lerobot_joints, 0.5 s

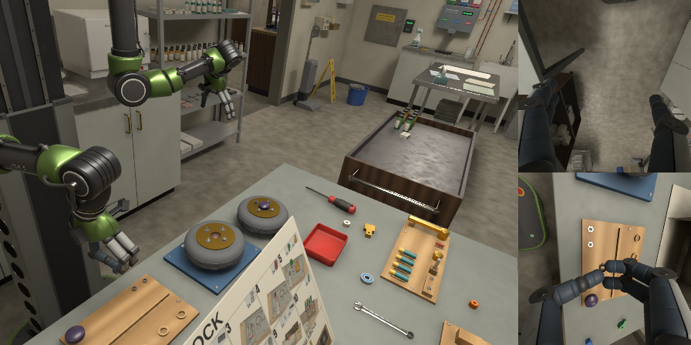R joints -11 -12 107 4 -110 5, 409 -150 91, 41 9 -91, 91 8 42, 0, tips 0 -9 128, 12 9 131, -12 4 129. L joints 63 -7 118 -43 -111 -86, 166 550 194, 4 13 -99, -98 17 -1, 126, tips 0 75 145, 12 -74 147, -12 -74 147. Torso joints 845. Base. Camera 837 -486 648, -35 79 -50, 88 46 12
{"right_j1.pos": -10.6, "right_j2.pos": -11.7, "right_j3.pos": 106.6, "right_j4.pos": 4.0, "right_j5.pos": -109.8, "right_j6.pos": 5.1, "right_grip.pos": 0, "right_thumb_x.pos": 0.0, "right_thumb_y.pos": -9.3, "right_thumb_z.pos": 128.2, "right_index_x.pos": 11.5, "right_index_y.pos": 8.7, "right_index_z.pos": 131.2, "right_middle_x.pos": -11.5, "right_middle_y.pos": 3.9, "right_middle_z.pos": 128.9, "left_j1.pos": 62.8, "left_j2.pos": -7.5, "left_j3.pos": 118.2, "left_j4.pos": -42.8, "left_j5.pos": -110.6, "left_j6.pos": -85.6, "left_grip.pos": 100, "left_thumb_x.pos": 0.0, "left_thumb_y.pos": 75.2, "left_thumb_z.pos": 145.4, "left_index_x.pos": 11.5, "left_index_y.pos": -74.1, "left_index_z.pos": 146.5, "left_middle_x.pos": -11.5, "left_middle_y.pos": -74.1, "left_middle_z.pos": 146.5, "t1.pos": 844.8, "forward.pos": 0.0, "left.pos": 0.0, "turn_left.pos": 0.0}

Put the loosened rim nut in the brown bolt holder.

{"right_j1.pos": -0.9, "right_j2.pos": -2.9, "right_j3.pos": 85.5, "right_j4.pos": 30.2, "right_j5.pos": -105.0, "right_j6.pos": 47.9, "right_grip.pos": 0, "right_thumb_x.pos": 0.0, "right_thumb_y.pos": -6.8, "right_thumb_z.pos": 126.6, "right_index_x.pos": 11.5, "right_index_y.pos": 3.7, "right_index_z.pos": 128.6, "right_middle_x.pos": -11.5, "right_middle_y.pos": 4.2, "right_middle_z.pos": 128.9, "left_j1.pos": 62.9, "left_j2.pos": -7.5, "left_j3.pos": 118.2, "left_j4.pos": -42.8, "left_j5.pos": -110.6, "left_j6.pos": -85.6, "left_grip.pos": 100, "left_thumb_x.pos": 0.0, "left_thumb_y.pos": 75.2, "left_thumb_z.pos": 145.4, "left_index_x.pos": 11.5, "left_index_y.pos": -74.1, "left_index_z.pos": 146.5, "left_middle_x.pos": -11.5, "left_middle_y.pos": -74.1, "left_middle_z.pos": 146.5, "t1.pos": 844.8, "forward.pos": -0.2, "left.pos": -0.1, "turn_left.pos": 0.0}
